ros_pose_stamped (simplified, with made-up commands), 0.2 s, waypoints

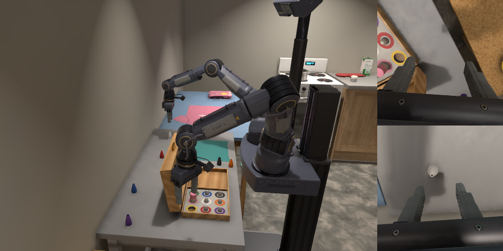R 600 -390 139, -1 0 -100, -2 100 0, 44. L 400 440 182, 0 1 -100, 57 82 0, 70. Base. Camera 311 1249 783, 9 -92 -38, -99 -10 0
right_pose: {position: {x: 0.5996, y: -0.3902, z: 0.1391}, orientation: {x: 0.010, y: -1.000, z: -0.001, w: 0.005}}
right_gripper: {position: 0.0439}
left_pose: {position: {x: 0.3998, y: 0.4400, z: 0.1818}, orientation: {x: -0.296, y: -0.955, z: -0.002, w: 0.002}}
left_gripper: {position: 0.0697}
base: {forward: 0.0000, left: 0.0000, turn_left: 0.000}

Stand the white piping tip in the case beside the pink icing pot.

right_pose: {position: {x: 0.6062, y: -0.4066, z: 0.0891}, orientation: {x: 0.003, y: -1.000, z: 0.002, w: 0.002}}
left_pose: {position: {x: 0.3997, y: 0.4398, z: 0.1819}, orientation: {x: -0.297, y: -0.955, z: -0.002, w: 0.002}}
